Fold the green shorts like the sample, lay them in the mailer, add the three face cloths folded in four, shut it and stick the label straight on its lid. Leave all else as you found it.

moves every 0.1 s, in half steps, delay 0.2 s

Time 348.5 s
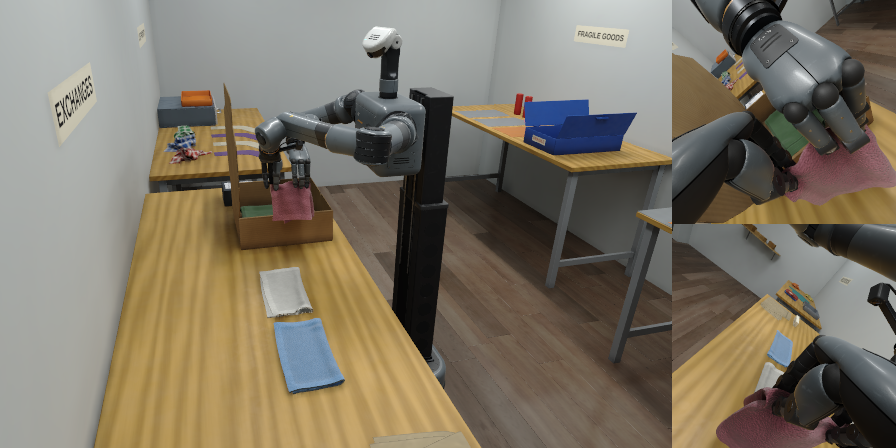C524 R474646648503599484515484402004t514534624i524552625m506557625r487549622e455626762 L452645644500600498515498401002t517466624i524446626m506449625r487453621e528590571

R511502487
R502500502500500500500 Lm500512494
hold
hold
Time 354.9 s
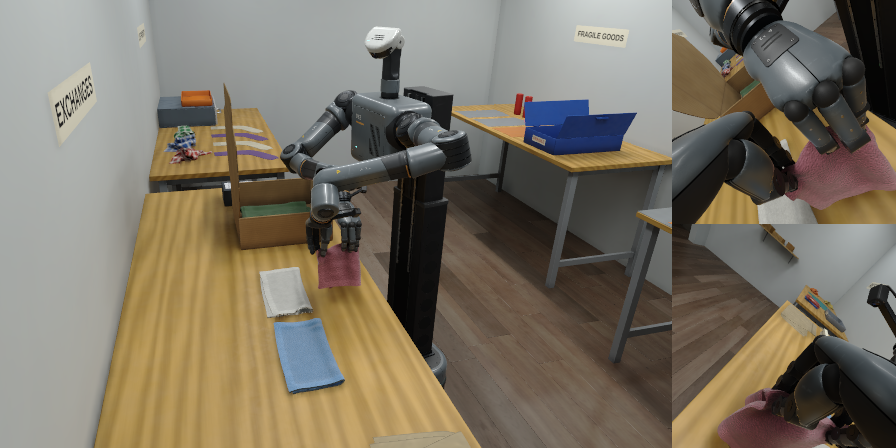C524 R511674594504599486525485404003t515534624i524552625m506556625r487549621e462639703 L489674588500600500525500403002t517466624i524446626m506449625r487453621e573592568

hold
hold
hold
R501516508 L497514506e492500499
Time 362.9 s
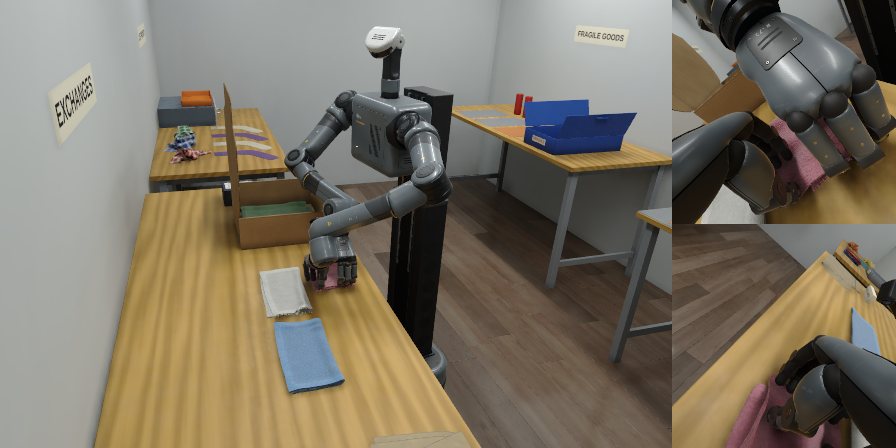C524 R508710609496599513525513404026t516525624i525567625m506567624r486567621e465644706 L486710604496599516525517405026t517475623i525431625m506432624r486432621e562615569

R495510511498500498500t501507500i499495500m500496501r501494500 L498506504498500498500t500497500i499505500m500505500r500505500e492494499
R495510511t501507499i500495500m500496500r501494499 L497506506496500498500t500497500i499506500m500505500r500505500
R495510511500500498500t501507500i499494500m500495500r501493499 L497506506496500498500t500496500i499506500m500505500r500506500
R495510511500502498500t501507499i499493499m500494499r501494500 L497506506496500498500t500496500i499506500m500505500r500506500
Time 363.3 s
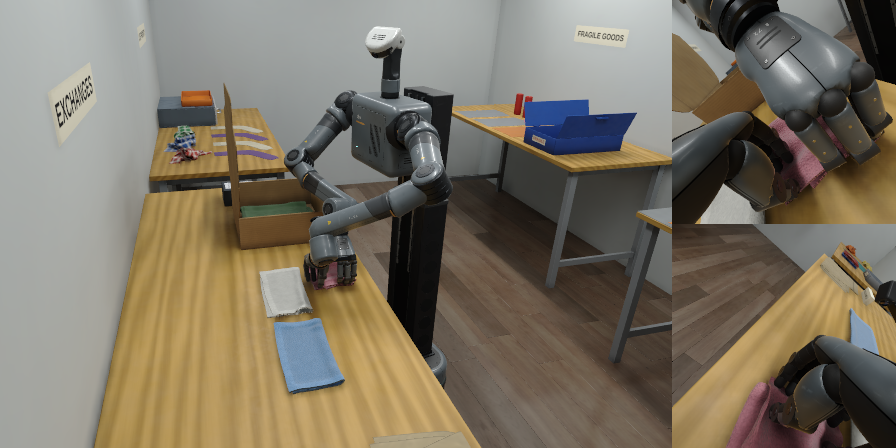C524 R508709610497599510526511404016t516530624i525563625m506562625r486560622e464645708 L486710605496599514525515404017t517471623i525436625m506438625r486439621e561614568

R495510511498502500500t501502499i500496499m500494500r500495500 L497506506496500498500t500495500i499507500m500505500r501506500
R495512511498500500500m500494500r501494500 L497506506496500498500t500494500i499507500m500506500r501506500
R495510511500500498500t502508498i499494498m500498499r500497499 L496508504496500498500t500493499i499508499m500506499r501506500
Rt503522494i499487496m500495497 Lt500498499i499508498m500506499r500505500
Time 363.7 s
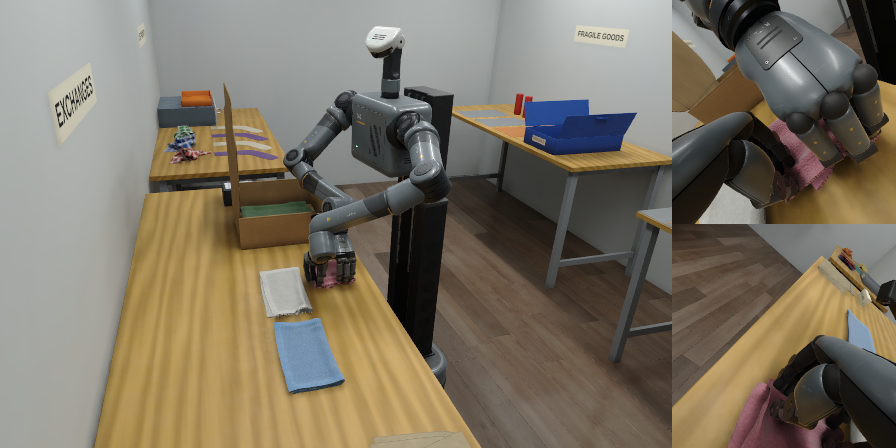C524 R508709611497600508525509404012t516531624i525561625m506559626r487555622e464646711 L486710606497599512525512404010t517469624i524443626m506443625r487446621e561613568

Rt505534487i498481493m500492495 L498508500i500503499m500506499
Rt506536483i498479491m500490495 Lm500506500
Lt500490498i500505498m500502499
Rm500490495r500497499 Lt502476493i499513495m500505496
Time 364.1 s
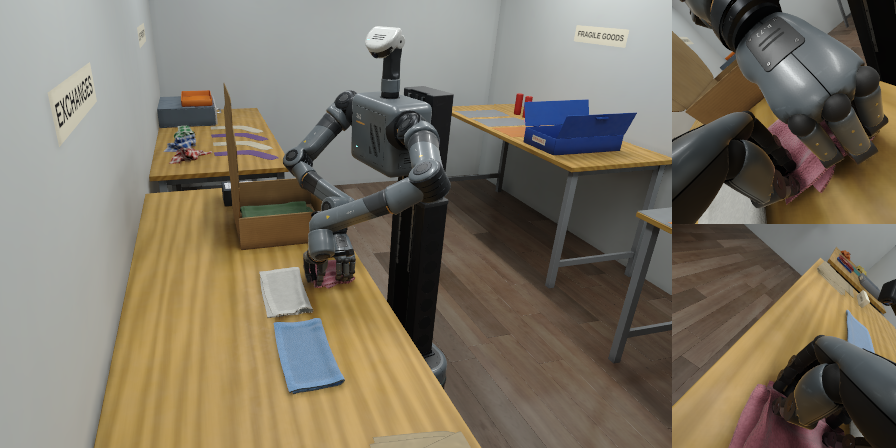C524 R507709612498600508525508404004t515537623i524557625m506558625r487554621e463646711 L485709607498599511525511404007t517471624i524447625m506448625r487452621e560613568

Ri498480491 Lt503465486i498520491m500508494
Rt506533484m500489495 L500508496t504462483i498522490m500510494
Li498523490
R498510502 Li498523489m500511494
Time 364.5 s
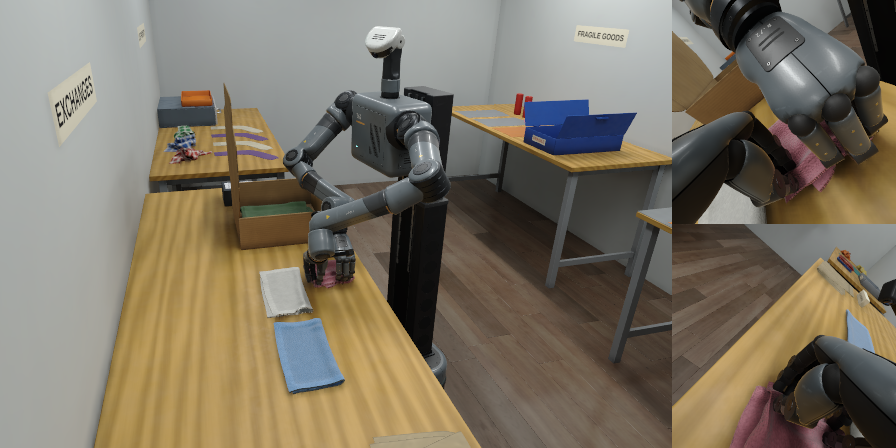C524 R507709612498600508525508404003t515538623i524557625m506558625r487554621e463646711 L485709607498599511525511404003t517467624i524447625m506448625r487452621e561613568

Ri498479491r500496499 Lt505464483i498523489m500512494
Li498523489
hold
Rr501494497 Lm500513494
R498508504500500500500t506534483m500489495 L500508498498500500500
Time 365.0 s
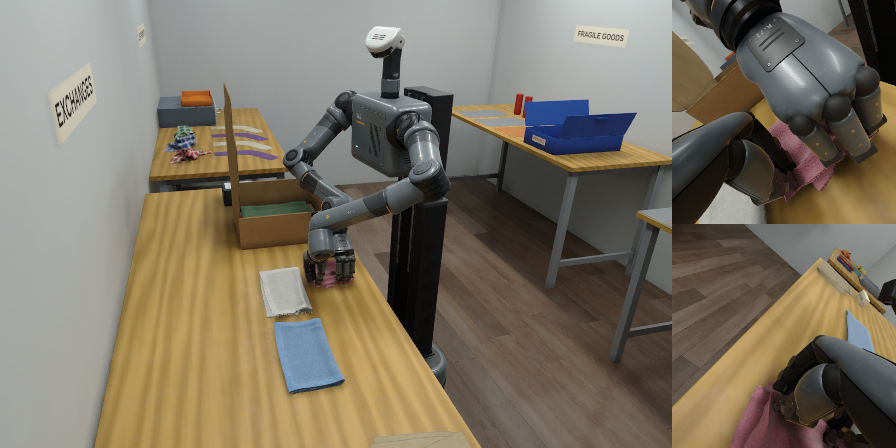C524 R507709612498600508525508404003t515538623i524556625m506557625r487553622e464646711 L485709607498599511525511404001t517465624i524448626m506448625r487452621e561613568

R497496508498500498500 L498494502496500500500t505464483
R495480513496500498500 L497480506492500499500i498524488
R495468514494500499500m500489495 L495468511492500497500
R497462514492500497500e480490520 L495460513492500497500
R499462512492500497500 L497460512490500499500
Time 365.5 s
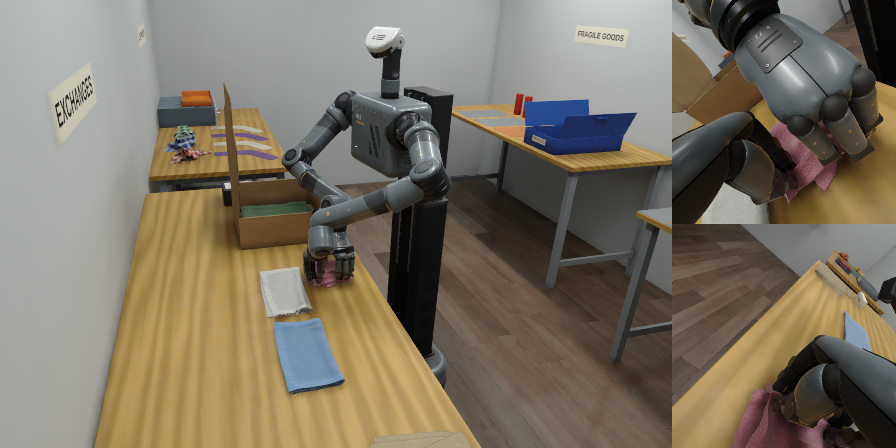C524 R507706614498600506525506403002t515538623i524556625m506557625r487552621e461645715 L485707608498600507525507404000t517465624i524448625m506448626r487452621e561609568

R499464510494500499500 L497464510490500499500
R499478506496500498500i498479490 L499478506
R500492502
hold
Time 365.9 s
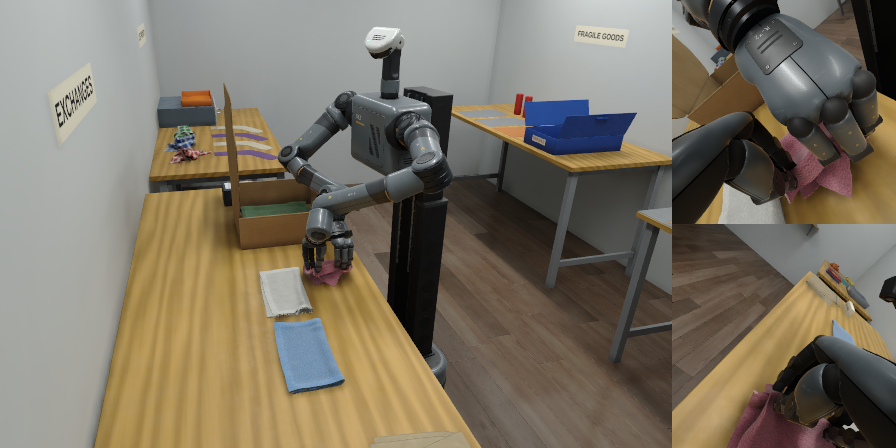C524 R506698616500600500525500403002t515538623i524556625m506557625r487552621e458644719 L485698610500600500525500403000t517465624i524448625m506448626r487452621e562605567

hold
hold
hold
R497488514 L495486513
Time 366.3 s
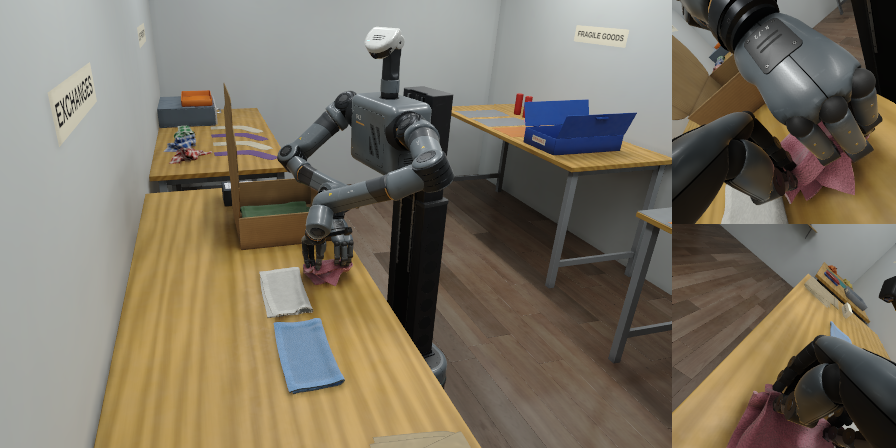C524 R506698616500600500525500403002t515538623i524556625m506557625r487552621e458644719 L485698610500600500525500403000t517465624i524448625m506448626r487452621e562605567

R494474527 L492474525
R491470531 L491470531
R491470531 L491470531
R493470531 L491470529e490484499
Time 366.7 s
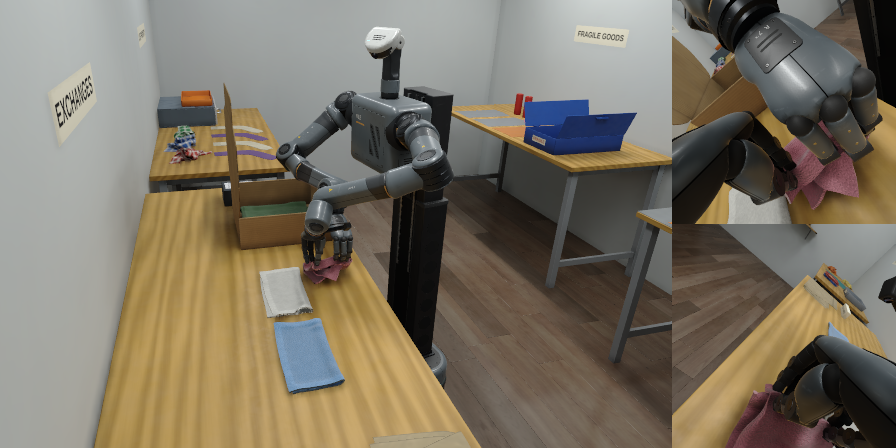C524 R505694620500600499525499403002t515538623i524556625m506557625r487552621e455642723 L483694615500600500525500403000t517465624i524448625m506448626r487452621e562604567

R494474527 L492472527
R496484516 L496482516
R501494506 L498494504
hold
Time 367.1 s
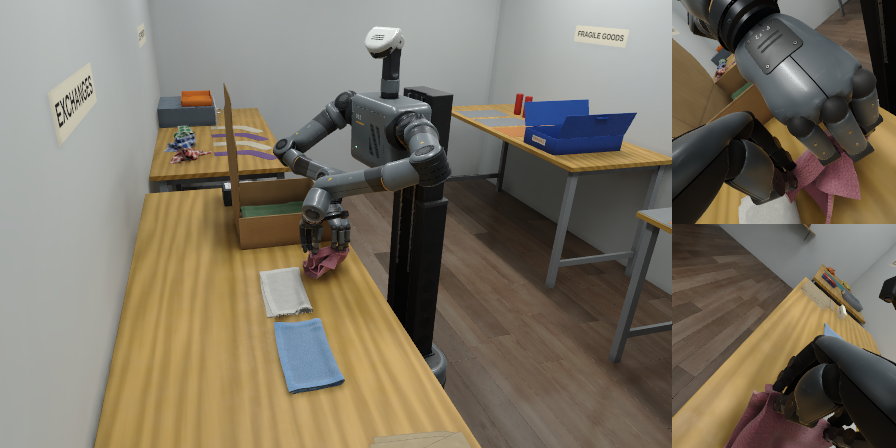C524 R503688626500600499525499403002t515538623i524556625m506557625r487552621e453640728 L482688620500600500525500403000t517465624i524448625m506448626r487452621e560601567

hold
hold
hold
hold
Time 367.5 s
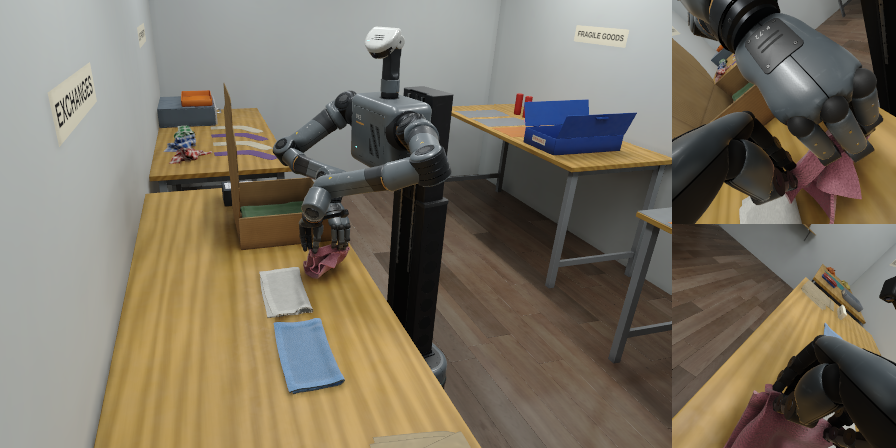C524 R504688626500600500525500403002t515538623i524556625m506557625r487552621e453640727 L482688620500600500525500403000t517465624i524448625m506448626r487452621e560601567

R505512487 L503512488
R508526475 L506524473
R509532469 L509528467
R509532469 L509528469
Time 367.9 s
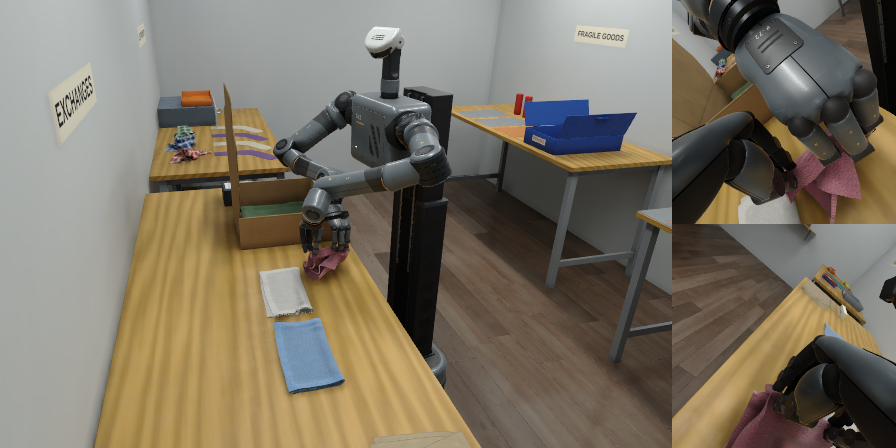C524 R504691623500600500525500403002t515538623i524556625m506557625r487552621e454641725 L483691617500600500525500403000t517465624i524448625m506448626r487452621e561602567

R509530471 L507528471
R510532473 L506528473
R508542473 L506534475
R508550473 L506538477
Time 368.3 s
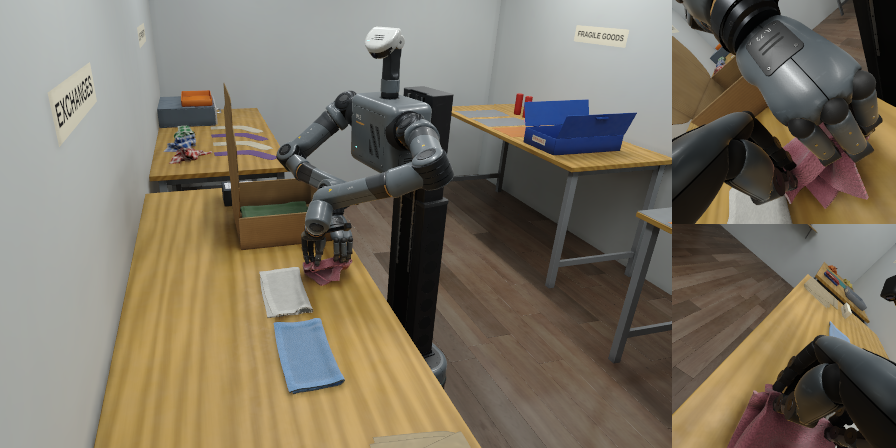C524 R506698617500600500525500403002t515538623i524556625m506557625r487552621e458644719 L484697611500600500525500403000t517465624i524448625m506448626r487452621e562604567

R504534484 L503526486
hold
hold
L500498502
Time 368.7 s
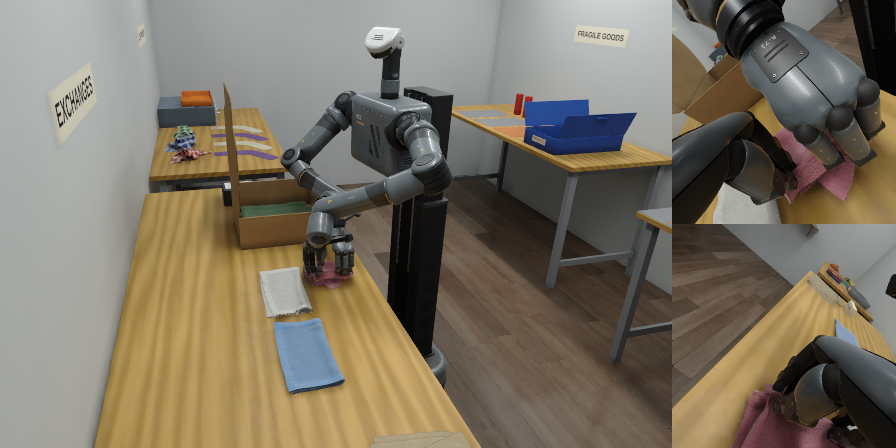C524 R507705613500600500525500403002t515538623i524556625m506557625r487552621e461646716 L485703607500600500525501403000t517465624i524448625m506448626r487452621e562607567

hold
R502502500t506533484i498479491r500496498
R502502498t505523490i499487494m500495497r500501499
R502500496t503502498i500502498m500505499r499511500
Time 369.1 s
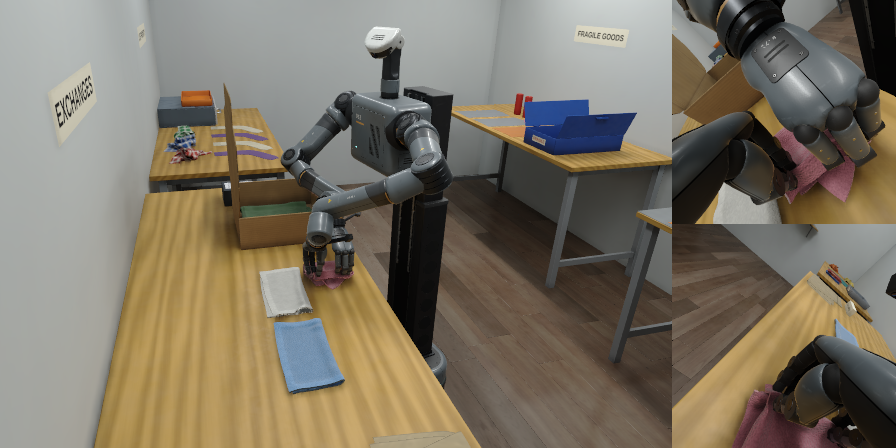C524 R507705613500600500525500403002t515538623i524556625m506557625r487552621e461646717 L485702608500600500525500403000t517465624i524448625m506448626r487452621e562607567

Rt502487501i501512500m500512500r499515501
Rt502484501i501514500m500512500r499512500
R500500500t501485501i501511500r499509500
Rt500494500i500504500m500503500
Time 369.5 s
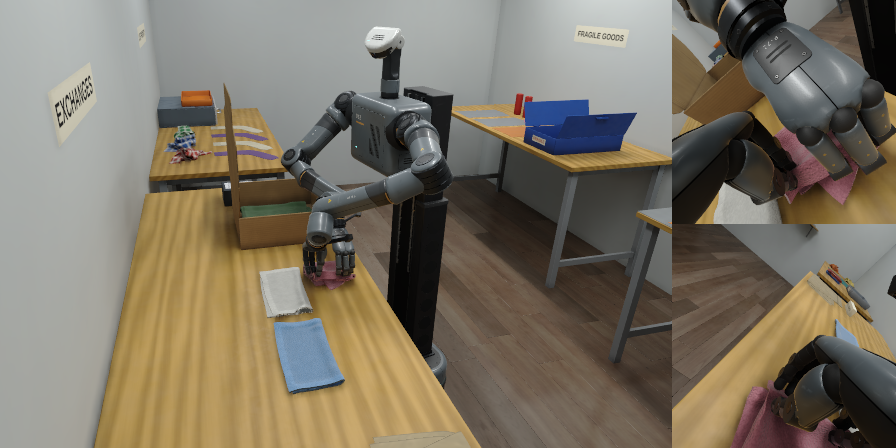C524 R507705612500600500525500403022t517529624i525566625m506568625r486566621e462646716 L485702608500600500525500403000t517465624i524448625m506448626r487452621e562607567

Rt500499500
hold
R500496502
R501480506 L500492504
R501462510 L499484506
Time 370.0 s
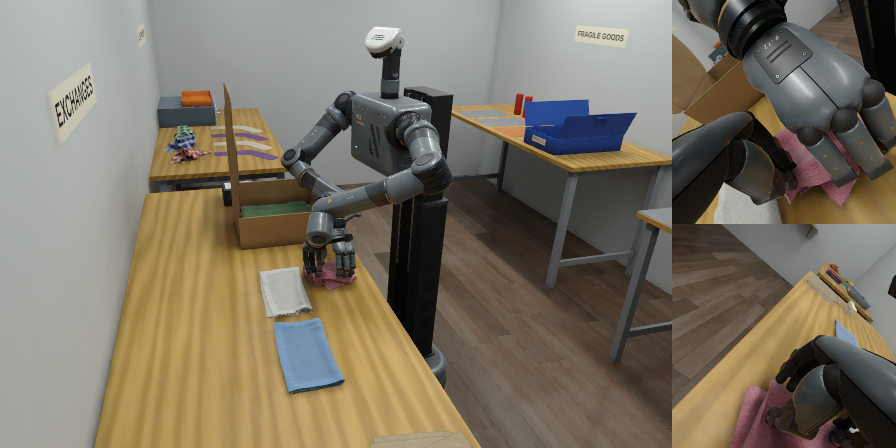C524 R507705612500600500525500403031t517523624i526570625m506571625r485570621e462646716 L485702608500600500525500403000t517465624i524448625m506448626r487452621e562607567

R503454512 L497480508
R503454514e482480502 L497482508
R503454512 L499482508
R503456510 L499484508
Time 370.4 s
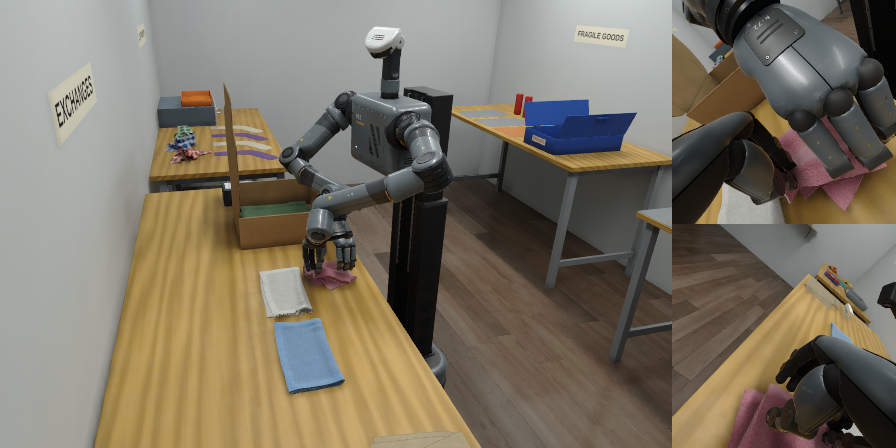C524 R508697615500600499525499403031t517523624i526570625m506571625r485570621e458643717 L485699609500600500525500403000t517465624i524448625m506448626r487452621e562605567

R503474508 L499490506
L500496502
hold
hold
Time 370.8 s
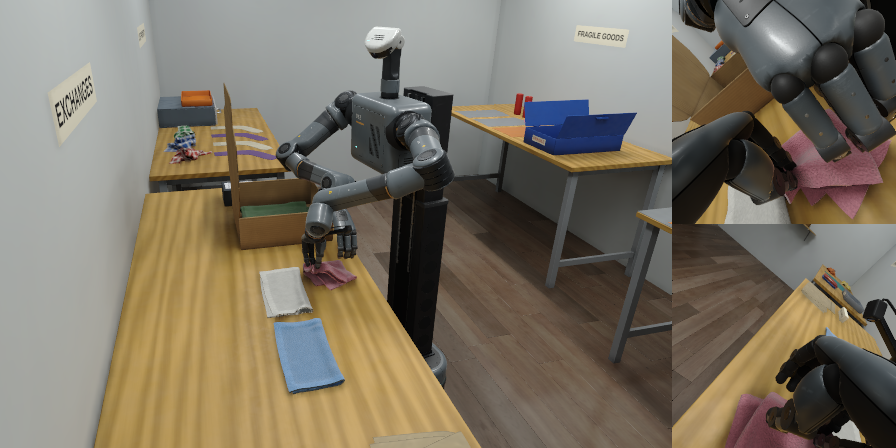C524 R508689616500600500525499403031t517523624i526570625m506571625r485570621e457641718 L484696610500600500525500403000t517465624i524448625m506448626r487452621e562604567

R500496500 L503510486496500498500
R500492500 L506520473490500497500
R500490500 L507522469490500497500
R500490500 L507522469490500497500t505464482
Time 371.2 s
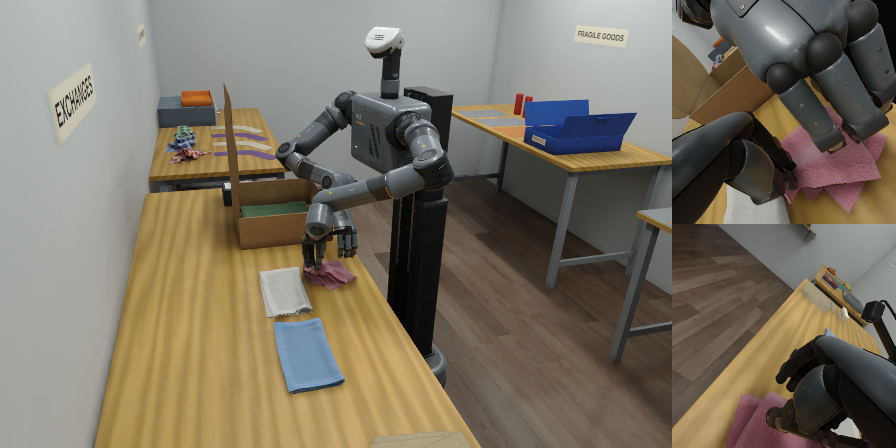C524 R508689616500600500525500403031t517523624i526570625m506571625r485570621e456641718 L485698607501600497525496403000t517465624i524448625m506448626r487452621e562604567

R500492500 L508526473488500497500e492502501
R502492500 L508530477488500497500e490504501
R502492502 L508530477488500497500e494508501
R500492502 L508530479490500497500e496510500
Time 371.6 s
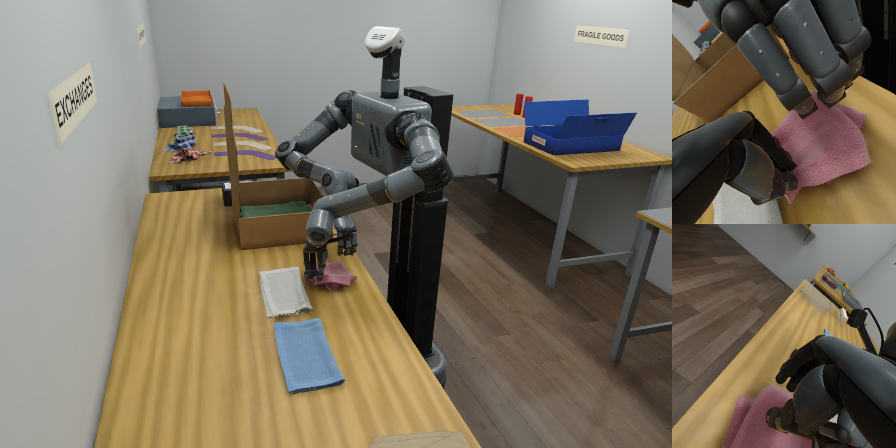C524 R508687616500600500525500403031t517523624i526570625m506571625r485570621e456640717 L487704601503599488525488404000t517465624i524448625m506449625r487452621e561605567

L503518488494500499500e498506500
L502504496e498500500
R500500500
hold
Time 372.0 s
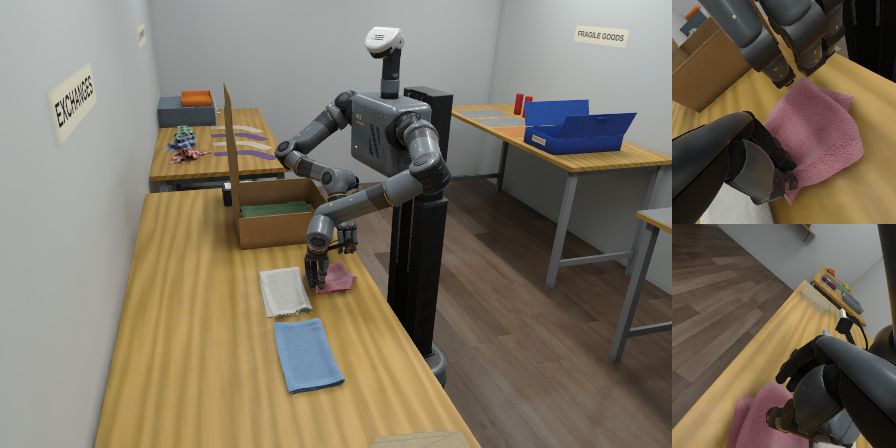C524 R508686616500600500525500403031t517523624i526570625m506571625r485570621e456640717 L488708598504599484525483405000t517465624i524449625m506449625r487452621e561606567

hold
L500500498t505464483i498523489
Lt503474490i499514494m500505496r500495500
Lt501495497i500496499m500491499r499487500
Lt500510500i501485501m500487500r498479500
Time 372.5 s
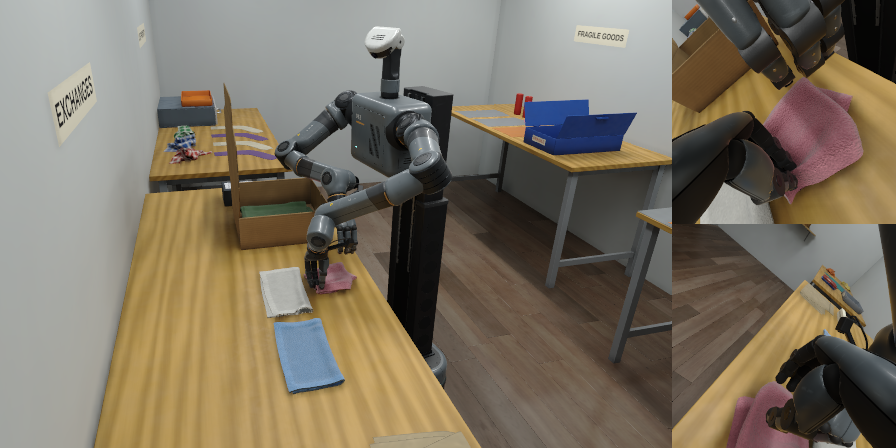C524 R508686616500600500525500403031t517523624i526570625m506571625r485570621e456640717 L488708597504599483525483405000t517465624i524448625m506448625r487451621e561606567

Lt500513500i502482499m500484499
Lt500515501i501485499m500488500
L500500500t500506500i501492499m500494500
Lt500501500i500496499
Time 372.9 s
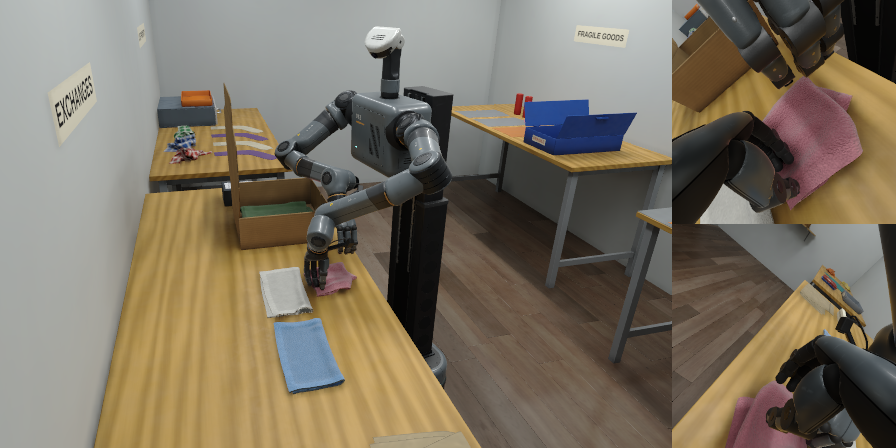C524 R508686616500600500525500403031t517523624i526570625m506571625r485570621e456640717 L488708597504599483525483405028t517476624i525431625m506431624r485431621e561606567

hold
R500498498 L500486498502500500500i500499500
R499496492 L498462496506500501500
R499494492 L497458494i500501501
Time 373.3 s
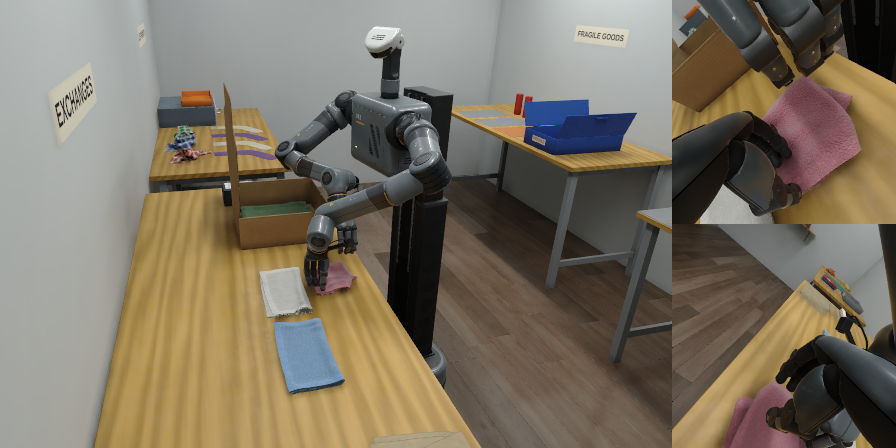C524 R508685616500600500525500403031t517523624i526570625m506571625r485570621e456640717 L488707597504599484525483405032t517477624i526428624m506429625r485430621e561606567

R500496496 Li500502501
L502496500502500500500
hold
R500500500
